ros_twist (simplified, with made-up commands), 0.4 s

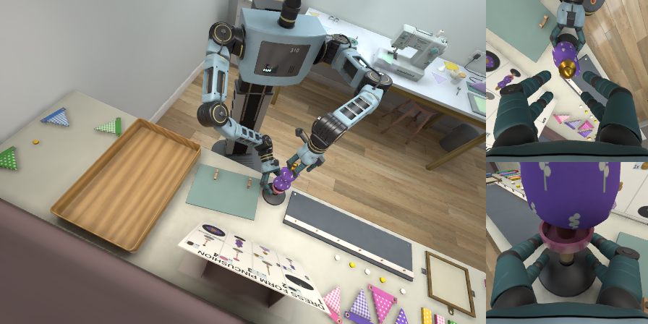R 508 8 53, 91 21 -36, 22 -98 0, 59, tips 19 -38 131, 19 38 131, -19 38 131, -19 -37 131. L 532 16 297, 0 1 -100, -34 94 1, 44, tips 18 30 131, 19 -31 131, -19 -30 131, -19 30 131. Base. Camera 865 -350 937, -49 21 -85, 14 98 16

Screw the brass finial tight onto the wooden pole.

right_twist: {linear: {x: 0.000, y: 0.000, z: 0.000}, angular: {x: 0.00, y: 0.00, z: 0.00}}
right_gripper: {position: 0.059}
right_thumb: {thumb_x: 0.000, thumb_y: 0.000, thumb_z: 0.000}
right_index: {index_x: 0.000, index_y: 0.000, index_z: 0.000}
right_middle: {middle_x: 0.000, middle_y: 0.000, middle_z: 0.000}
right_ring: {ring_x: 0.000, ring_y: 0.000, ring_z: 0.000}
left_twist: {linear: {x: 0.001, y: 0.000, z: -0.043}, angular: {x: -0.01, y: 0.00, z: 0.01}}
left_gripper: {position: 0.045}
left_thumb: {thumb_x: 0.000, thumb_y: 0.000, thumb_z: 0.000}
left_index: {index_x: 0.000, index_y: 0.000, index_z: 0.000}
left_middle: {middle_x: 0.000, middle_y: 0.000, middle_z: 0.000}
left_ring: {ring_x: 0.000, ring_y: 0.000, ring_z: 0.000}
cmd_vel: {linear: {x: 0.000, y: 0.000}, angular: {z: 0.000}}
